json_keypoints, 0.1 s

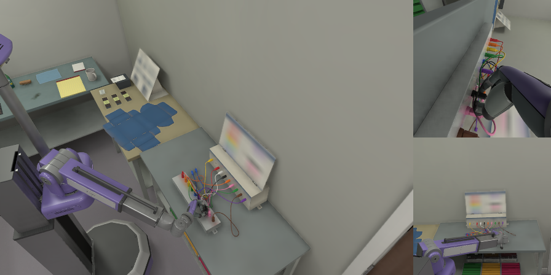R 679 -266 63, 86 3 -51, 1 100 9, 9, tips 16 28 122, 15 67 123, 6 37 86, -8 31 77, -18 33 68. Base. Camera 467 -1047 1392, 21 68 -70, 95 -32 -3
{"arm": {"points": [576.1, -270.1, 124.5, 679.0, -280.5, 62.0, 679.3, -251.5, 64.5], "thumb": [15.8, 27.6, 121.6], "index": [15.1, 66.8, 122.8], "middle": [5.9, 36.5, 86.1], "ring": [-8.4, 31.0, 77.1], "little": [-17.8, 32.5, 68.3]}, "base": [0.0, 0.0, 0.000]}

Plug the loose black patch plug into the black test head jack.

{"arm": {"points": [573.6, -270.7, 125.9, 676.5, -283.2, 63.1, 676.9, -249.8, 66.1], "thumb": [16.5, 22.4, 122.6], "index": [14.7, 66.6, 122.8], "middle": [6.1, 36.0, 86.6], "ring": [-9.2, 31.4, 77.7], "little": [-17.7, 32.1, 70.7]}, "base": [0.0, -0.1, 0.000]}
